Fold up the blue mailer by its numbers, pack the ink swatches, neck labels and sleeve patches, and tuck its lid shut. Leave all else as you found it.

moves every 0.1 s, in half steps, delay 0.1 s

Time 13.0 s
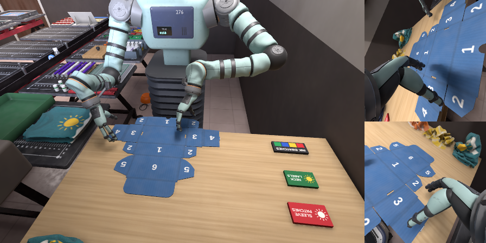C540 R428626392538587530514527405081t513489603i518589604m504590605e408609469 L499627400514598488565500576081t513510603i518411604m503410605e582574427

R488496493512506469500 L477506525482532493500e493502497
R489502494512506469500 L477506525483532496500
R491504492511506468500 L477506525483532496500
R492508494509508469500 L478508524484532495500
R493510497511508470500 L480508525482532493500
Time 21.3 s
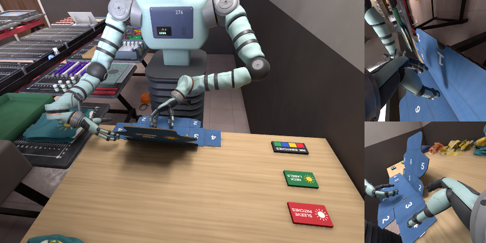C540 R427627394571551548549512414081t513489603i518589604m503589606e396601465 L476632405493554416599497490058t513494605i519427606m503421605e570585427

R498492519477478520500e502502501 L518500589506502499500t500491500i499510500m500512500e513530528
R497494516477478520500 L518508583506502499500t500494500i500505500m500512500e514532534
R499494514475478518500 L518524576506502499500i500505500m500505500e512534536
R499492514475478518500 L516536567504502501500t500497500i500503500m500505500e508534535
R500492516477480520500 L509542543t500497500
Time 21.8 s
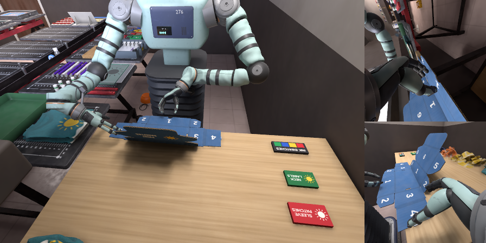C540 R425626398550574545564503423081t513489603i518589604m503589606e395601467 L480636428492558419599497488038t513486605i518436606m504436605e574593435

R500490516477480520500 L503540518502500501500t501489498i500508499m500505499
R500490516477478520500 L502526504t500499500i500501500m500501500
R504492514475478518500t500502500i500495501m500498499 Lt500501500
R529498503475478516500t500507501i500489501m500492499
R559502491477476512500t500512501i500486501m500489500
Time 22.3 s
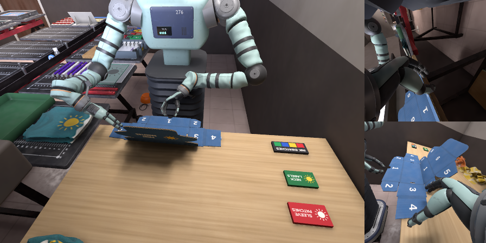C540 R425625401526591532578499438081t513491604i518586605m503588605e394603470 L481643432491558419599498488031t513482604i518439605m504439605e575597440

R575502486476476511500t500515501i500488500m500487500e551516482
R578504486474476510500t500512500i500496500m500488500e555518485 L502498501
R575504486476476511500t500505500i500496500m500495500e552514486
R574504488476478511500t500503500i500498500
R574504488474478510500t500512500i500491500m500497500
